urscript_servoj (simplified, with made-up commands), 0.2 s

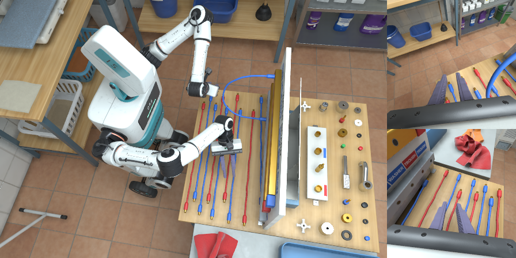R joints 110 3 -119 80 -91 95 -40, 540 -132 865, 26 -55 -79, -92 -38 -4, 28. L joints 130 29 -123 128 -76 101 -12, 344 273 915, 8 63 -77, 99 -12 1, 28. Torso joints 250. Base. Camera 607 -512 2159, -20 38 -90, 95 31 -8
right: servoj([1.9202, 0.0562, -2.0700, 1.4024, -1.5932, 1.6580, -0.7050])
right: rq_move(199)
left: servoj([2.2721, 0.4986, -2.1416, 2.2267, -1.3215, 1.7585, -0.2169])
left: rq_move(200)
set_torso([0.250])
set_base([0.000, 0.000, 0.0000])

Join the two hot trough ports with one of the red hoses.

right: servoj([1.8708, 0.0869, -2.1146, 1.3102, -1.5617, 1.7095, -0.6681])
left: servoj([2.1683, 0.4408, -2.1840, 2.1271, -1.2789, 1.7300, -0.0599])
set_base([0.000, 0.000, -0.0001])
